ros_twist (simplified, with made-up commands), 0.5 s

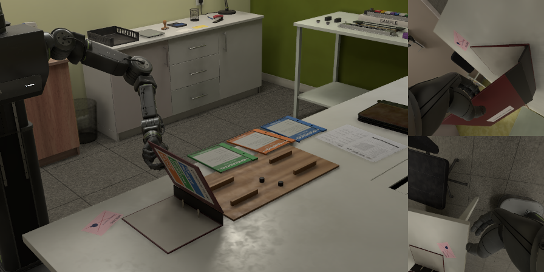R 400 -264 136, 56 80 -21, -12 -17 -98, 22, tips 12 22 104, 20 57 105, 6 57 105, -8 34 55, -18 33 50. L 594 274 146, 100 4 1, -4 93 37, 18, tips 13 -24 105, 20 -55 106, 5 -55 105, -8 -34 56, -18 -33 50. Base. Camera 1856 -600 920, -70 58 -41, 65 76 -3

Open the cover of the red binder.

right_twist: {linear: {x: 0.000, y: 0.000, z: 0.000}, angular: {x: 0.00, y: 0.00, z: 0.00}}
right_gripper: {position: 0.022}
right_thumb: {thumb_x: 0.000, thumb_y: 0.000, thumb_z: 0.000}
right_index: {index_x: 0.000, index_y: 0.000, index_z: 0.000}
right_middle: {middle_x: 0.000, middle_y: 0.000, middle_z: 0.000}
right_ring: {ring_x: 0.000, ring_y: 0.000, ring_z: 0.000}
right_little: {little_x: 0.000, little_y: 0.000, little_z: 0.000}
left_twist: {linear: {x: 0.001, y: 0.074, z: 0.010}, angular: {x: -0.69, y: -0.03, z: 0.21}}
left_gripper: {position: 0.018}
left_thumb: {thumb_x: 0.000, thumb_y: 0.000, thumb_z: 0.000}
left_index: {index_x: 0.000, index_y: 0.000, index_z: 0.000}
left_middle: {middle_x: 0.000, middle_y: 0.000, middle_z: 0.000}
left_ring: {ring_x: 0.000, ring_y: 0.000, ring_z: 0.000}
left_little: {little_x: 0.000, little_y: 0.000, little_z: 0.000}
cmd_vel: {linear: {x: 0.000, y: 0.000}, angular: {z: 0.000}}
